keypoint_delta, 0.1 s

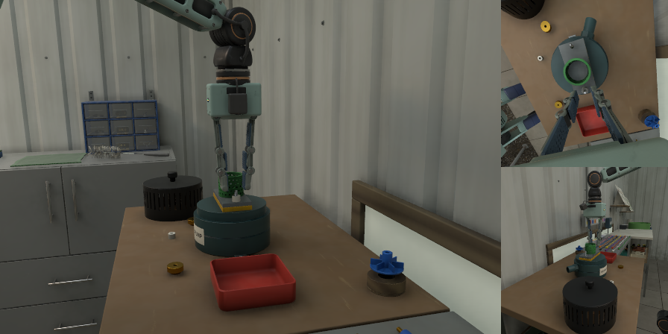R -33 175 799, -1 100 0, 98 0 21, 30. Camera 326, 0 19 98, 100 2 0

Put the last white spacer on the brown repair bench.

R500502500501501501501500501
